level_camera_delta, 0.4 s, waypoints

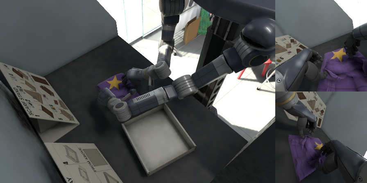R -83 918 695, -30 95 10, -91 -32 25, 36, tips 15 21 124, 21 72 125, 4 72 125, -12 73 122, -28 75 109. L -193 920 625, -11 88 47, 71 39 -58, 37, tips 15 -21 124, 21 -73 125, 4 -72 125, -12 -73 121, -28 -75 109. Base. Camera 1738, -3 82 58, 100 4 0

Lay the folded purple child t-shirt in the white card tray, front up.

R490486511466506487500t500500500i500501500m500500500r500500500l500500500 L496483515475504481500t500501500i500499500m500500500r500500500l500499500 B500500500
